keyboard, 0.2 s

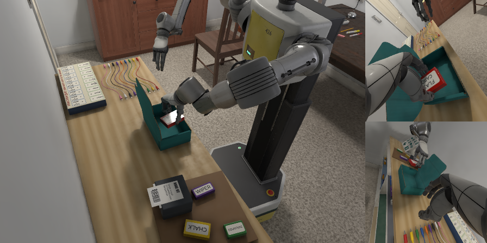R -86 732 1179, -5 97 -26, -17 -26 -95, 45, tips 14 20 134, 25 81 136, 7 81 135, -11 44 72. L -20 762 829, -7 100 -6, 62 -1 -79, 53, tips 12 -12 134, 26 -82 136, 7 -81 135, -11 -47 60. Base. Camera 911, 2 69 72, 100 -3 0

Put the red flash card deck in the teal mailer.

L> a22 f1 w43 e6 x15
